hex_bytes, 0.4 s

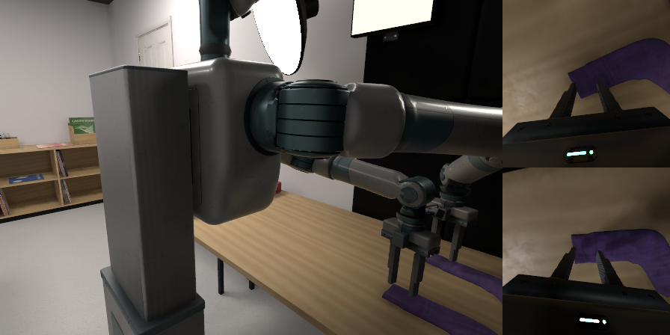R 624 472 834, 0 100 0, 39 0 -92, 50. L 404 471 666, 0 100 0, 45 0 -89, 50. Base. Camera 512, 0 22 97, 100 0 0

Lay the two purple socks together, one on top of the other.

8048018888008008009B07F88078818008008009C3800800800
